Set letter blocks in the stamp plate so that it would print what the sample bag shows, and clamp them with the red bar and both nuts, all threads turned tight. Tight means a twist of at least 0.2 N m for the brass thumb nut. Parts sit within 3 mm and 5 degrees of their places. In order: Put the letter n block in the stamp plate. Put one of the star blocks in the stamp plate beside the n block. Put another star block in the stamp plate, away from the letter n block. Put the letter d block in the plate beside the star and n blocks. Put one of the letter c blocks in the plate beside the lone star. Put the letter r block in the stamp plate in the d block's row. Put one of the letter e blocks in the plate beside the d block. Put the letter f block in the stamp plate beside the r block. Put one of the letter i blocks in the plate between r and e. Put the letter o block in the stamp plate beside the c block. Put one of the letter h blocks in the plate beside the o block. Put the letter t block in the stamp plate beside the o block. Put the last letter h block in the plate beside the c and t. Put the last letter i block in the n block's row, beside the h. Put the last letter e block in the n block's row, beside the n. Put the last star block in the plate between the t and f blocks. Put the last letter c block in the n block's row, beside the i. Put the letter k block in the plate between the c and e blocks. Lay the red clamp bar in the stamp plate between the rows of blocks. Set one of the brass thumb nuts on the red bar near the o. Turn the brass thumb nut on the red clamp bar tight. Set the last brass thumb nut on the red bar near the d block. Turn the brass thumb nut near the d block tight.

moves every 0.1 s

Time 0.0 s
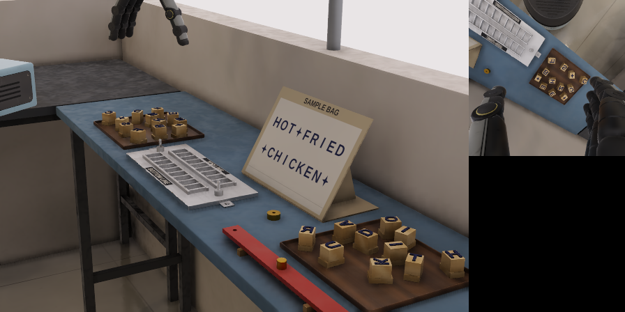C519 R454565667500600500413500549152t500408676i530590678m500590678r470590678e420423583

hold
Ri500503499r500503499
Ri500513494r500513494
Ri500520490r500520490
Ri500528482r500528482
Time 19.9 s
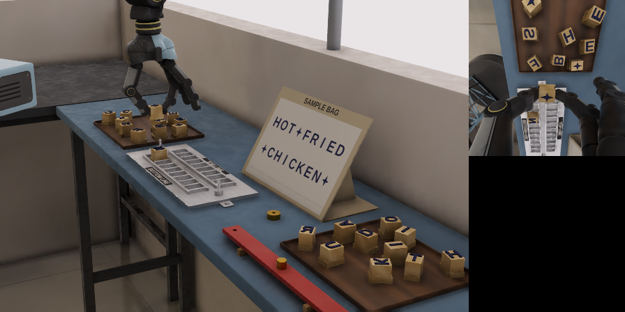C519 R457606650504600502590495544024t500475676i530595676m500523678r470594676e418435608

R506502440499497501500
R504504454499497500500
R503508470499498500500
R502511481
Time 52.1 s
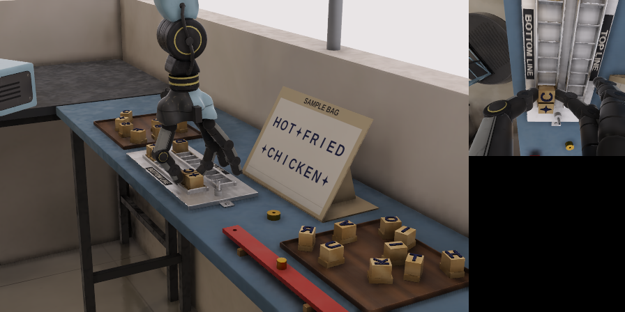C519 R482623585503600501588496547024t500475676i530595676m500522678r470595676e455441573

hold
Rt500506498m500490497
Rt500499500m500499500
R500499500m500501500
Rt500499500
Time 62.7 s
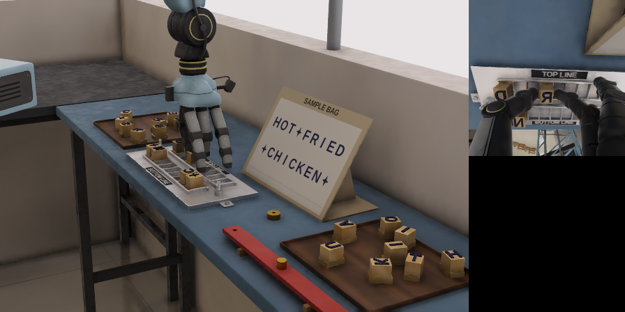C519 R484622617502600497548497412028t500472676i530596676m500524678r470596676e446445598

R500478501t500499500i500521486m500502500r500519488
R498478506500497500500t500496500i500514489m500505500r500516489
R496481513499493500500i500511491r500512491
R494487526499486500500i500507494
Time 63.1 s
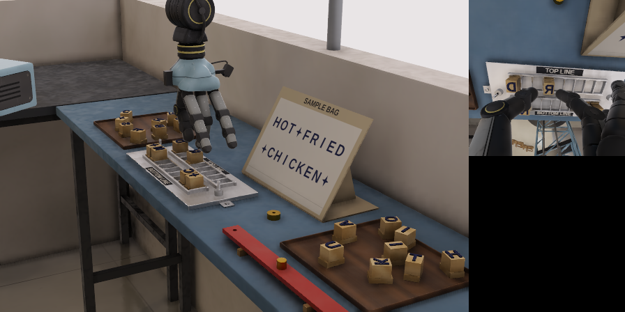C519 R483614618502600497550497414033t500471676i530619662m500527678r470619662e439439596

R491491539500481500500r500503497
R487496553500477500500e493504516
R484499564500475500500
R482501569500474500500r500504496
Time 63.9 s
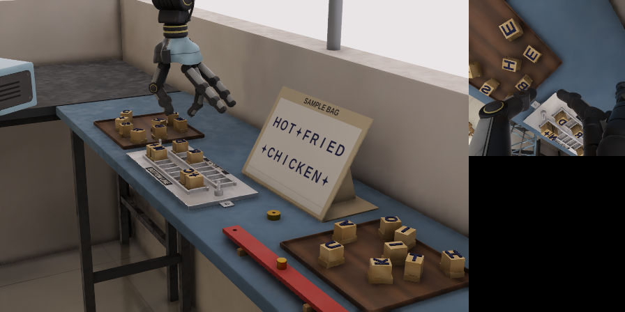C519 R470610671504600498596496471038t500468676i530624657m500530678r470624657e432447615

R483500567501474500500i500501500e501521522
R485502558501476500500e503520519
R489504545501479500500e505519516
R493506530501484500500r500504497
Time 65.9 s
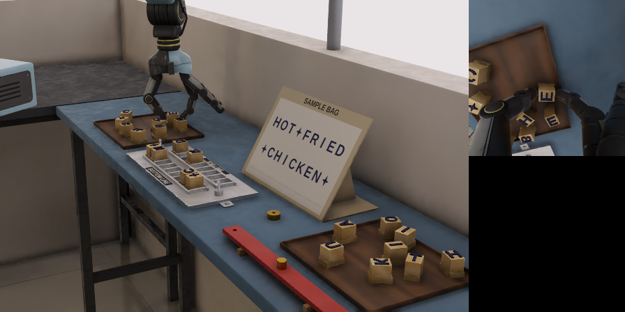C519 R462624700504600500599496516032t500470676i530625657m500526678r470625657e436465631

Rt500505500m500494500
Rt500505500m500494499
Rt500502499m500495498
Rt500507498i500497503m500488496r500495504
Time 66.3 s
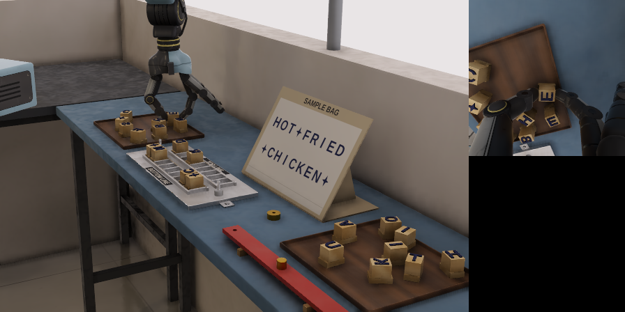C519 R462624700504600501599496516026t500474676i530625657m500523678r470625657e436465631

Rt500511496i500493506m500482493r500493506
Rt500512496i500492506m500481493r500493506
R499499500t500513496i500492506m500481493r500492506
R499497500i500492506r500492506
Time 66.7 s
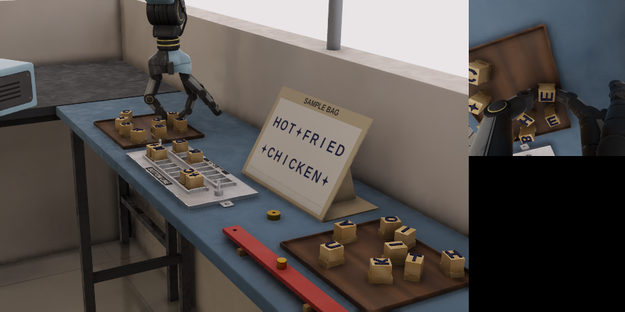C519 R462624700504600501599496516024t500475676i530616664m500522678r470616664e436465631

R500492500i500492505r500492506
R500487500i500492505r500492505
R500479500i500492505r500492505
R501472499i500492505r500492505
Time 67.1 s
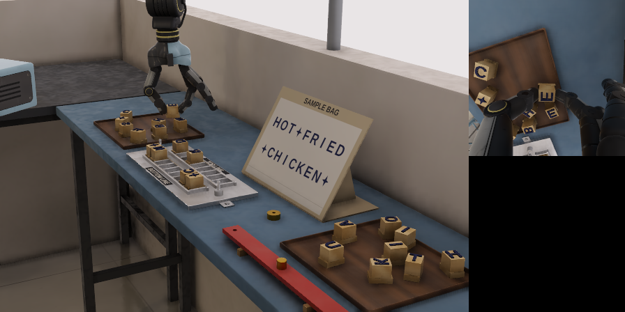C519 R462617700504600501599496516024t500475676i530606670m500522678r470606671e435462628

R502471495i500492505r500492505
R502475489500498500500i500492504r500493504
R504482478500496500500e504482479
R506488467500495500500
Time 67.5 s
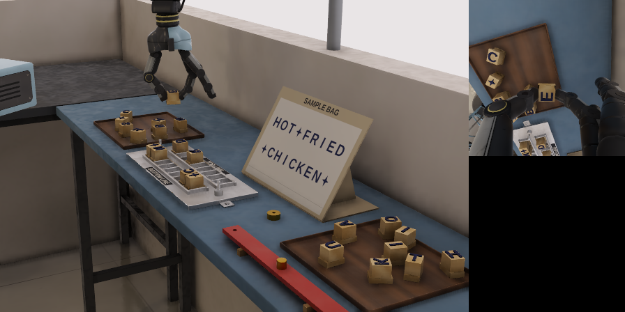C519 R464607693504600501598496519024t500475676i530597675m500522678r470599675e434453621

R509494454500494500500i500496501
R510499445499493501500
R511500441499492501500
R512500440500493501500
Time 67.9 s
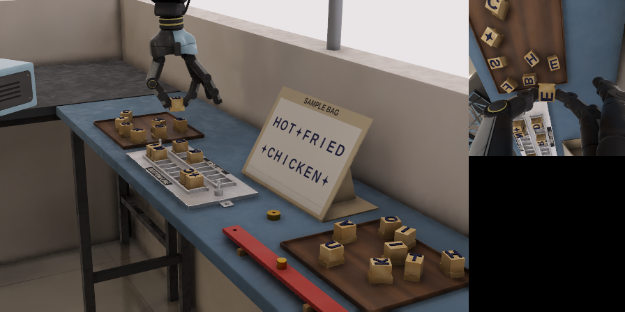C519 R468607673504600501596496529024t500475676i530594676m500522678r470599675e437445608

R511499440500493500500
R511499440499493500500
R511500441499493500500e511488464
R511501442499493501500
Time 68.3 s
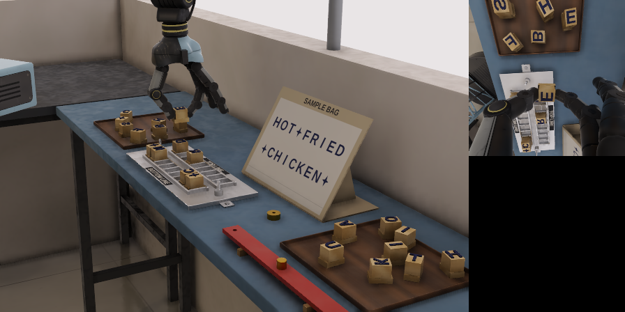C519 R473607644504600502591496540024t500475676i530594676m500522678r470599675e441439593

R510502450499493501500
R507504462500494500500
R505508475500496500500
R503511484499498500500
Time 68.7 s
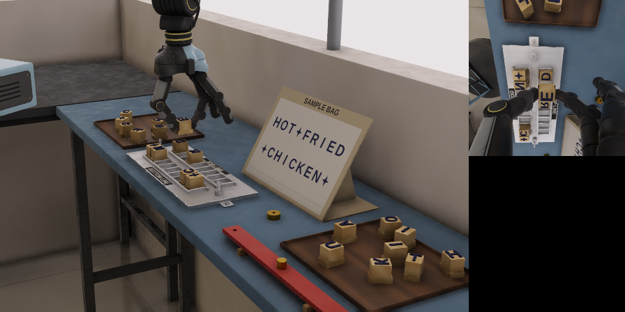C519 R476609629503600502588496547024t500475676i530594676m500522678r470599675e445437583

R502511492
R500509498
hold
R500502500
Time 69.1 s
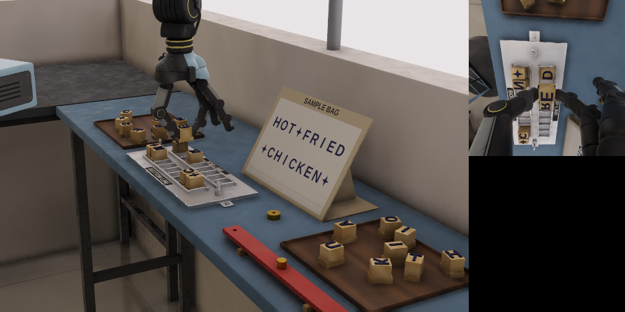C519 R477612628503600502588496547024t500475676i530594676m500522678r470599675e447439585

hold
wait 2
R500502500
R501505500
R501512500
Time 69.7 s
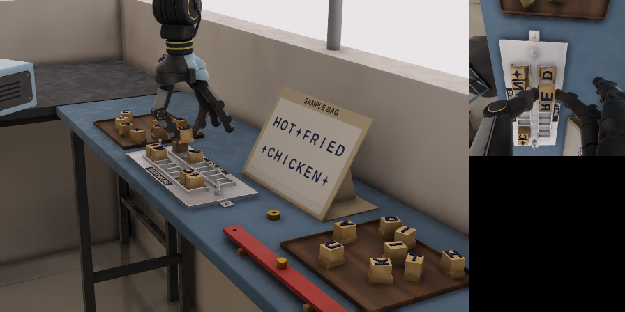C519 R477613628504600502588496547024t500475676i530594676m500522678r470599675e447440586

R500517500
R500517500
R500513500
R500508500
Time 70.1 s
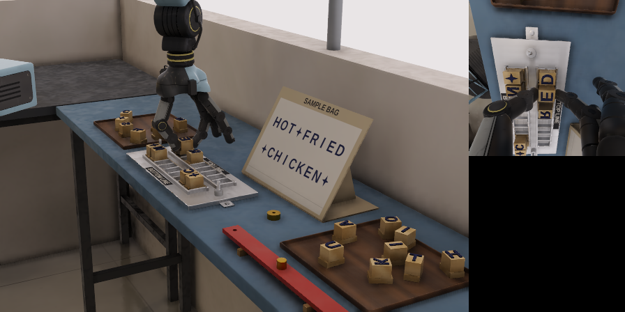C519 R477620628503600502588496547024t500475676i530594676m500522678r470599675e450444590

R500507500
R500506500
R500505500
R500503500
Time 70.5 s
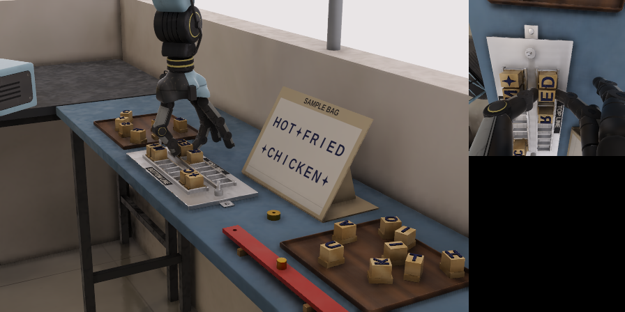C519 R477623628504600502588496547024t500475676i530594676m500522678r470599675e451446592

R500502500
hold
R500502500
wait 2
Rt500506498m500491497
R500501500t500501500m500499500
Rt500499500m500501500
Rt500499500
Rt500499500m500500499
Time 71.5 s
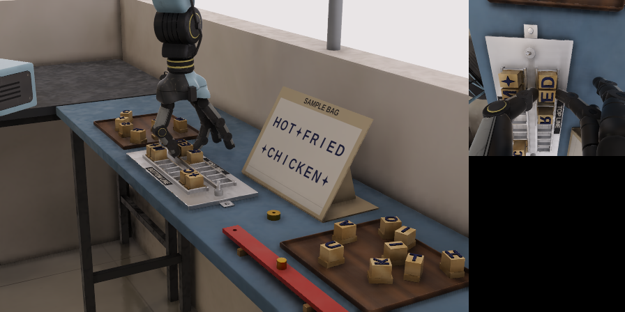C519 R477623628504600502588496547028t500473676i530594676m500524678r470599675e451446592

Rt500499500i500502499m500501500r500502499
Rt500496500i500504498m500504500r500503498
R500499500t500495500m500504500
R500496500m500503500
R499493500t500496500m500501500
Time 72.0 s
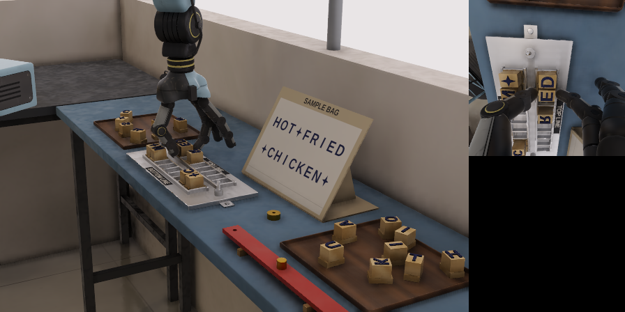C519 R477623628503600502588496547034t500471676i530597674m500528678r470601674e451446592

R500486500t500498500
R500479501i500511495m500501500r500511494
R497478503500503500500t500501500i500514492r500515490
R492482508500508500500i500520488r500516489
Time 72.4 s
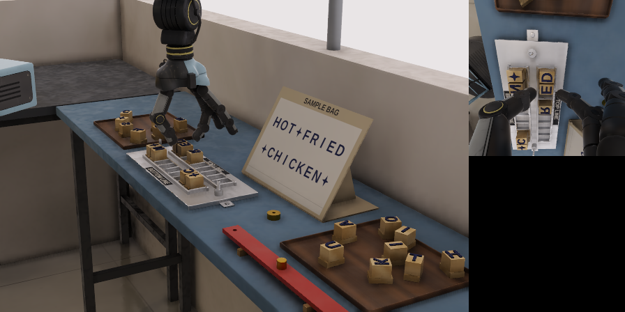C519 R476615629504600502589496546037t500468676i530606671m500529678r470610669e447440588

R484487516500516500500i500515490r500512491
R478491523500523500500i500511492r500510492
R472496529500526501500i500507494e476497526
R469499532500525500500i500505496e475500529
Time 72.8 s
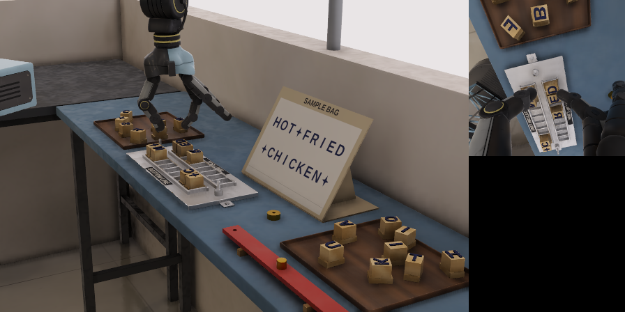C519 R467611638504600501599496517037t500469676i530621660m500529678r470622659e437437595

R468500533500524500500r500503497e472501532
R467500535500525500500r500504496e469502532
R467500535500525500500
R470501531500525500500r500505496
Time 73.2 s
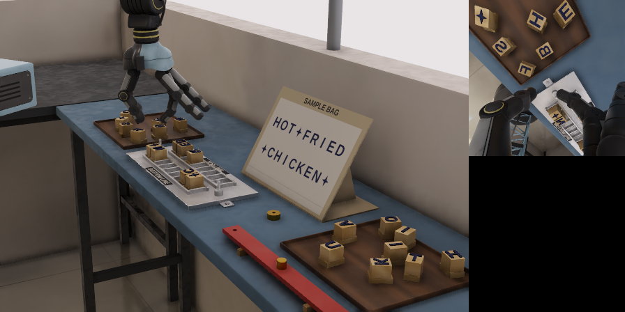C519 R453611652504600499598496479037t500469676i530625657m500529678r470621660e424438609

R474503526500525500500r500503497
R482506519500519500500r500504497
R489508512500512500500r500501499
R494509506500506500500
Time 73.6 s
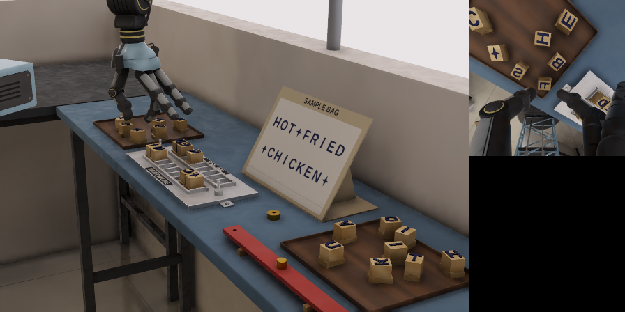C519 R445613661503600498587496452037t500469676i530624657m500529678r470626656e416441618

R498510502
R500508500r500501499
hold
hold
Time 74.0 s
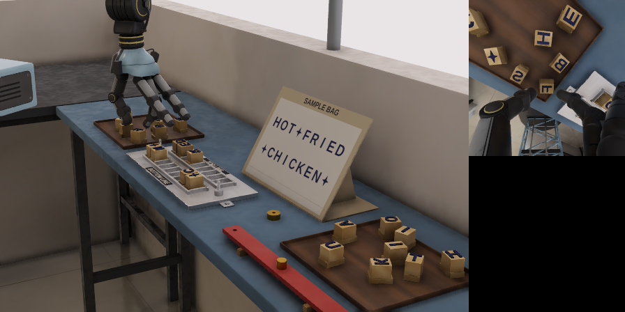C519 R444616661503600498587496450037t500469676i530624657m500529678r470623659e416443620

R500500500
hold
hold
R501504500
R501509500
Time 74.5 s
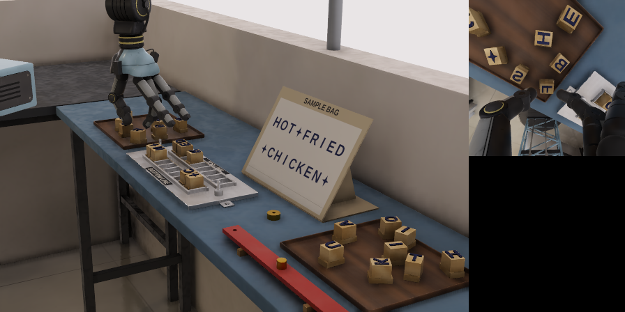C519 R444616661503600498587496450037t500469676i530624657m500529678r470623659e416443621

R501515499
R500517499
R500514500
R500508500t500502500m500498500
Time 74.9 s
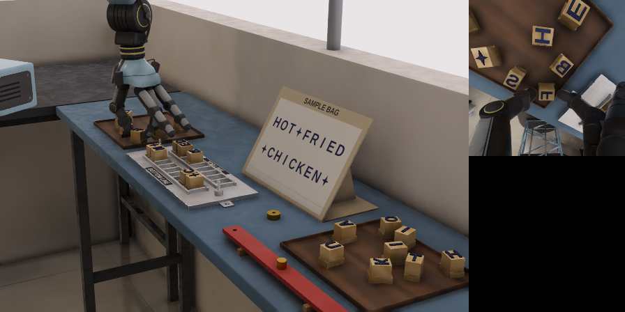C519 R445623661503600498587496450037t500469676i530624657m500529678r470623659e418448625

R500503500t500505500m500495500
hold
Rt500505500m500495500
Rt500505500m500495500
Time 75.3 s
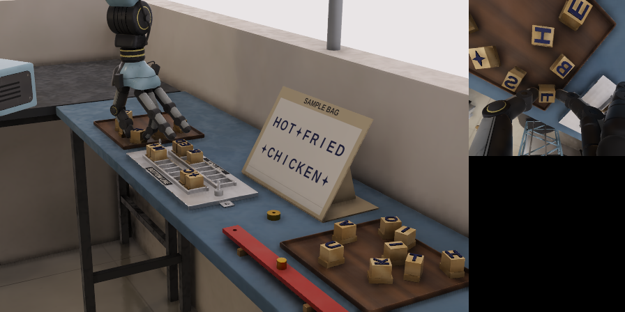C519 R445624661503600498587496450027t500474676i530624657m500524678r470623659e419448625

Rt500501500m500499500
Rt500504498i500499501m500492497r500500499
Rt500509497i500495504m500485495r500497503
Rt500512496i500491508m500481493r500493506
R500499499r500492506
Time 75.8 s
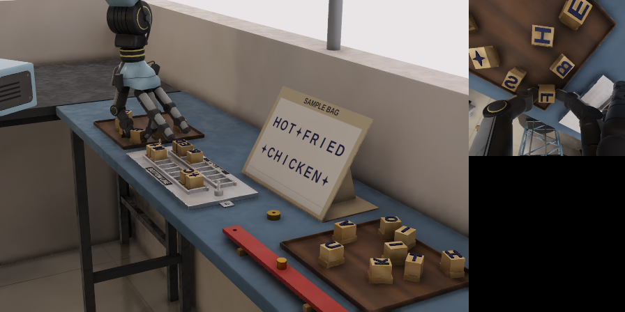C519 R445624661503600498587496450025t500474676i530620661m500522678r470619662e419448625

R500497500t500513496i500492506m500482494r500492506
R500492500i500492506r500493505
R500487500i500492506r500493505
R500479500t500512496i500492505m500481493r500494504
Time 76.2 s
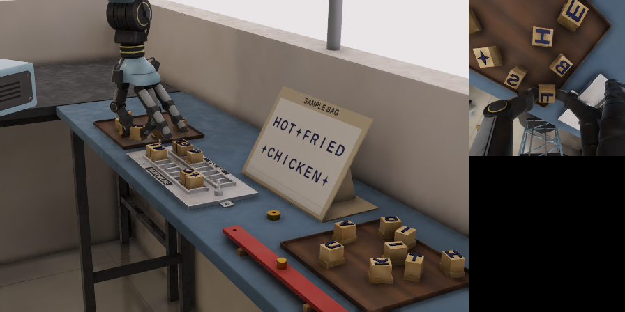C519 R445621661503600498587496450024t500475676i530611668m500523678r470610669e417446623

R500472499i500496503e494481481
R503471496500505500500r500499500
R507476492500512500500i500498501r500499500
R512484485499523500500i500501500r500498501
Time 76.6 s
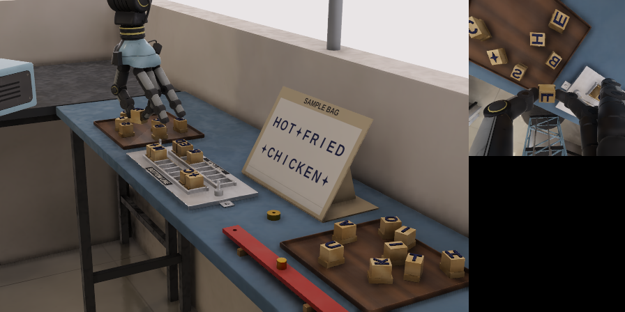C519 R445611660504600498584496446024t500475676i530607671m500523678r470606671e414438615

R519490477500533500500r500495503
R527495468500540500500
R533498461500543500500
R534500458500545500500
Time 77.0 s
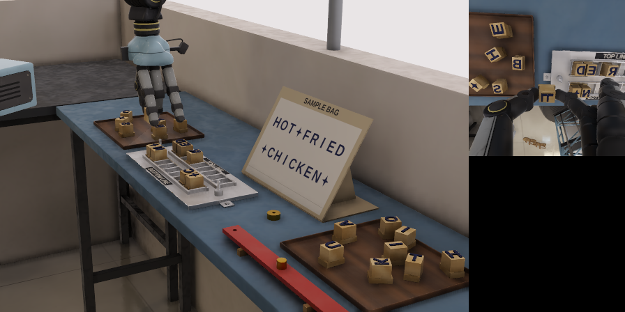C519 R457607647502600497539497408024t500475675i530606671m500523678r470601674e415436612

R535500457499545500500e515500491
R535500457499545500500
R535500458500545500500
R534500458500544500500
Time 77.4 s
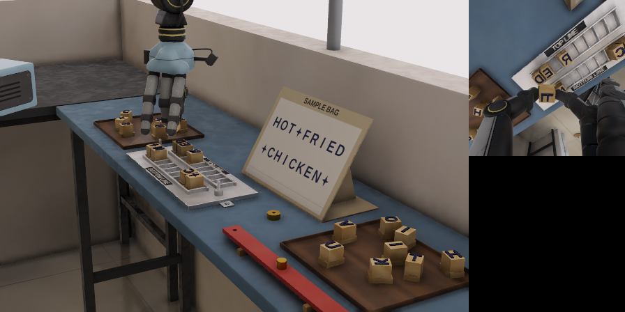C519 R472607629499600497471497404024t500475675i530607671m500523678r470601674e422436608

R534500459499544500500
R530502465499541499500
R522505473499537499500
R515508481499527499500
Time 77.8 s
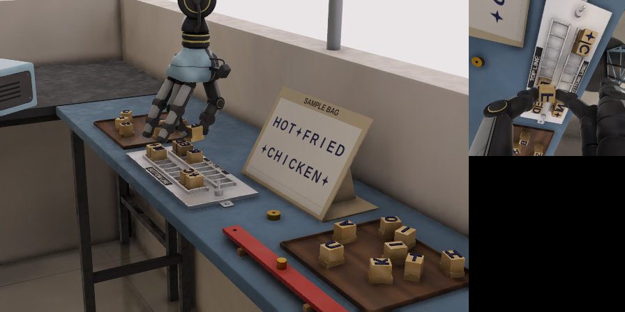C519 R483607615497600498425496434024t500475675i530607671m500523678r470601674e428439608

R509511488499516500500
R504511494500507500500
R501509499
hold
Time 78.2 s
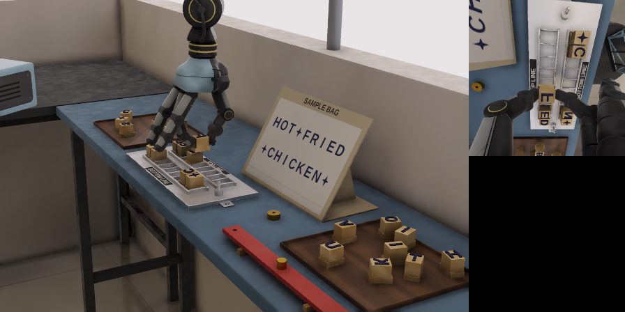C519 R487612610497600498412496452024t500475675i530607671m500523678r470601674e432443609

R500502500
hold
hold
hold
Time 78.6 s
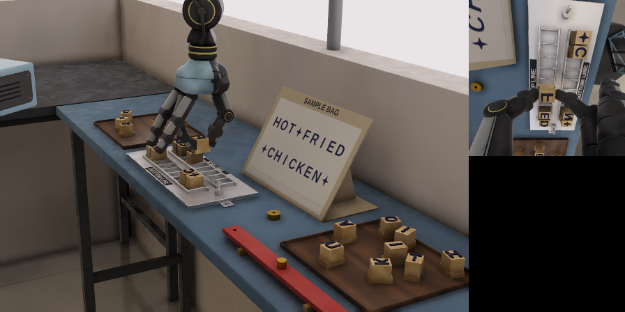C519 R487613610497600498413496451024t500475675i530607671m500523678r470601674e433443609

R499502500500502500500
R499505499500503500500
R499510499e509505499
R499514500
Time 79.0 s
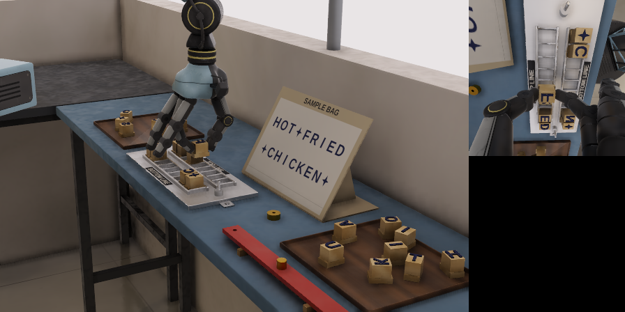C519 R487616610497600498411496454024t500475675i530607671m500523678r470601674e434444610

R500514500
R500512500
R500509500
R500507500
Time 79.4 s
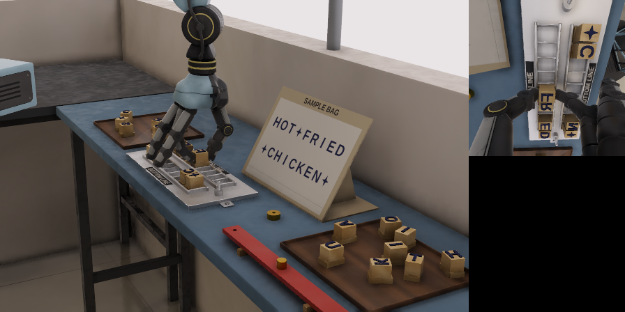C519 R487620610497600498411496454024t500475675i530607671m500523678r470601674e438448610

R500506501
R500505500
R500505500
hold
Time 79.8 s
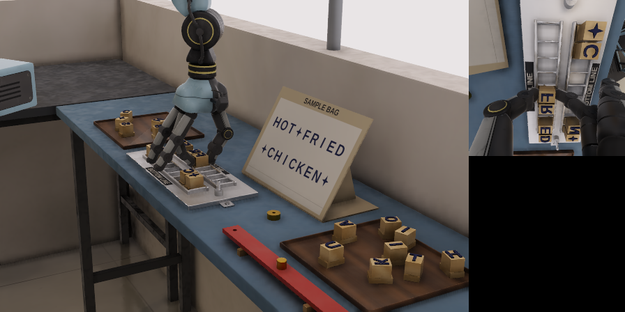C519 R487623610497600498411496454024t500475675i530607671m500523678r470601674e440449611

R500501500
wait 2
R500500500t500509497m500486495
Rt500503499i500501500m500495499
Rt500499500m500501500
